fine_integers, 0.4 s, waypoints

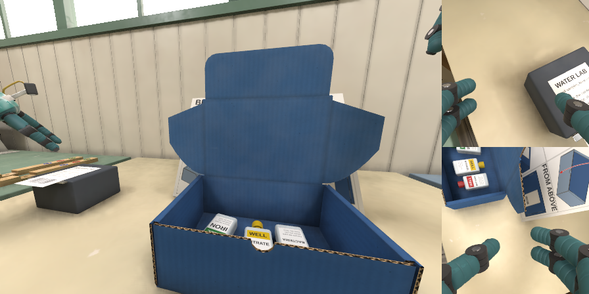R 400 -246 1085, 32 22 -92, 92 -31 25, 32, tips 0 -25 145, 12 24 147, -12 24 147. L 547 488 936, 49 -36 -79, -60 -80 0, 82, tips 0 51 145, 12 -49 147, -12 -49 147. Base. Camera 192 8 997, 98 9 -17, 9 -100 0
40008,-24567,108550,24492,18396,6151,3182,0,-2504,14538,1151,2392,14664,-1151,2384,14652,54687,48841,93581,26583,-8813,9035,8237,0,5050,14544,1152,-4894,14667,-1151,-4900,14666,0,0,0

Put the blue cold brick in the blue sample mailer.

40046,-24496,108547,24488,18393,6132,3226,0,-2528,14514,1151,2435,14631,-1151,2458,14621,54738,48884,93521,26573,-8807,9033,8296,0,5090,14540,1151,-4995,14665,-1152,-4939,14665,-474,4830,-1678
